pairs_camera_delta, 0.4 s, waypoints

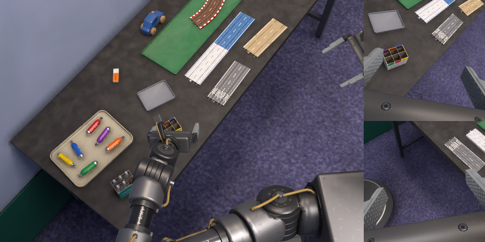R 475 -166 1271, -69 44 58, -38 -90 22, 110. L -15 19 1235, 17 -40 90, 98 0 -19, 110. Camera 1393, -6 -45 -89

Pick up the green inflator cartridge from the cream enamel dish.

R: position x=-3 y=+1 z=+2 grip=-16 | L: position x=-5 y=+1 z=+4 rotation rx=-0.5 ry=-0.3 rz=-1.4
